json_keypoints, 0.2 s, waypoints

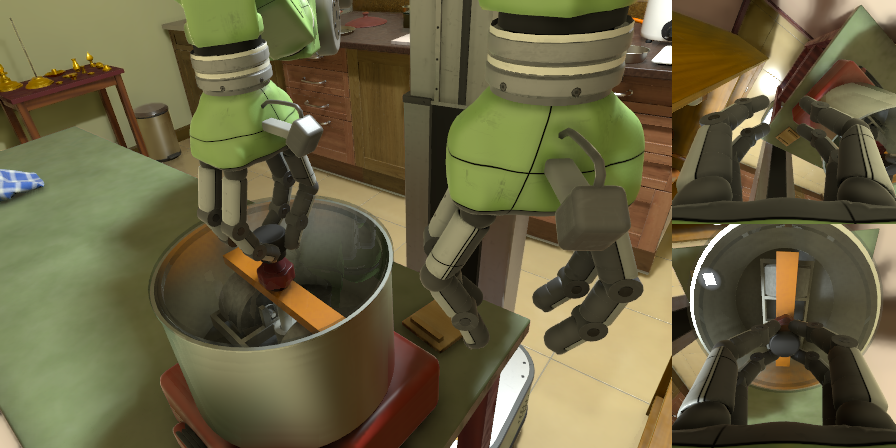R 564 93 286, 0 0 -100, 99 -11 0, 8, tips 19 -11 146, 18 13 145, -18 15 146, -18 -13 145. L 566 330 311, 0 0 -100, 49 -87 0, 33, tips 19 24 147, 18 -24 147, -18 -24 147, -18 24 147. Base. Camera 801 393 535, -63 -56 -54, -61 78 -10
{"right": {"points": [564.1, 93.4, 406.3, 549.8, 95.0, 286.3, 577.6, 92.0, 286.2], "thumb": [18.8, -11.0, 146.1], "index": [18.4, 13.0, 145.2], "middle": [-18.4, 14.5, 145.7], "ring": [-18.4, -13.3, 145.4]}, "left": {"points": [566.2, 330.4, 431.4, 579.1, 307.2, 311.5, 553.2, 352.9, 311.4], "thumb": [18.6, 24.3, 146.5], "index": [18.4, -24.2, 146.8], "middle": [-18.4, -24.5, 146.5], "ring": [-18.4, 24.2, 146.5]}, "base": [0.0, 0.0, 0.000]}

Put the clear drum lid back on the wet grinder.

{"right": {"points": [563.9, 93.2, 405.6, 548.3, 95.0, 285.6, 578.6, 91.8, 285.5], "thumb": [18.9, -12.8, 146.2], "index": [18.4, 14.6, 145.4], "middle": [-18.4, 16.1, 145.8], "ring": [-18.4, -15.2, 145.5]}, "left": {"points": [566.2, 329.2, 431.3, 579.4, 307.0, 311.1, 553.2, 353.2, 311.5], "thumb": [18.5, 24.4, 146.4], "index": [18.4, -24.7, 146.5], "middle": [-18.4, -24.2, 146.4], "ring": [-18.4, 23.9, 146.5]}}
